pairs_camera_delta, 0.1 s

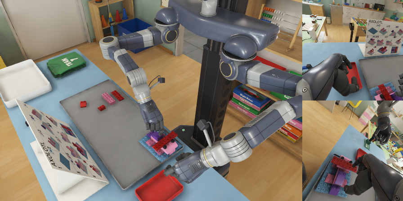R 19 118 1000, 3 73 68, 51 58 -63, 42, tips 15 6 124, 15 84 125, 6 43 74, -10 40 66, -22 40 59. L 74 218 800, -37 18 91, 74 -54 41, 15, tips 17 -26 107, 17 -67 108, 6 -44 74, -10 -40 66, -22 -39 59. Base. Camera 1649, -4 -74 -67

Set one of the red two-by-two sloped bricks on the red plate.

R: position x=-31 y=-18 z=+21 rotation rx=+0.4 ry=+6.3 rz=+5.7 grip=-8 thumb thumb_x=+0 thumb_y=+3 thumb_z=+0 index index_x=+0 index_y=-1 index_z=+0 middle middle_x=+0 middle_y=+0 middle_z=+0 little little_x=+0 little_y=+0 little_z=+0 | L: position x=+0 y=+0 z=+0 rotation rx=-0.1 ry=+0.0 rz=+0.0 grip=+1 thumb thumb_x=+0 thumb_y=+1 thumb_z=+0 index index_x=+0 index_y=+0 index_z=+0 middle middle_x=+0 middle_y=+0 middle_z=-1 ring ring_x=+0 ring_y=+0 ring_z=+0 little little_x=+0 little_y=+0 little_z=+0 | base forward=+0 left=+0 turn_left=+0.0
